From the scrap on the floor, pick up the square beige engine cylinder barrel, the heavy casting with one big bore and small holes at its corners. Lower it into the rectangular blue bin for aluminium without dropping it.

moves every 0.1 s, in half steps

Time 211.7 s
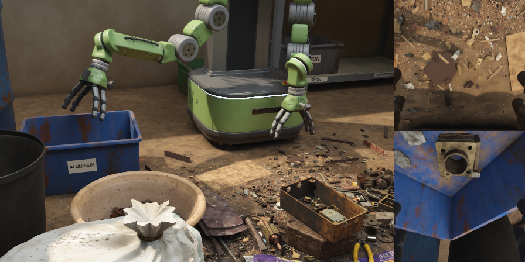C522 R407629610469586460579500439126t519426647i518574647m482574647r482426647e490586677 L594657640500600500405500470126t518574647i518426647m482426647r482574647e610599715

hold
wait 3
R500496500
hold
hold
hold
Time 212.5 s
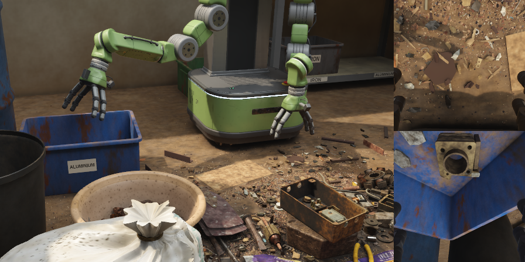C522 R407629610469586460579500439126t519426647i518574647m482574647r482426647e489586677 L594657640500600500405500470126t518574647i518426647m482426647r482574647e610599715

hold
hold
hold
hold
hold
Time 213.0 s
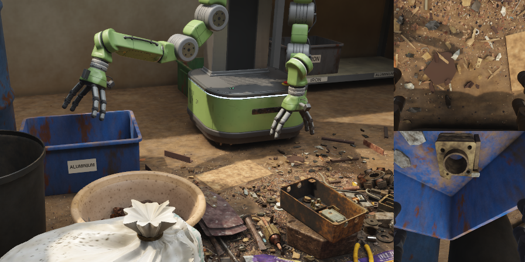C522 R407629610469586460579500439126t519426647i518574647m482574647r482426647e489586677 L594657640500600500405500470126t518574647i518426647m482426647r482574647e610599715

done
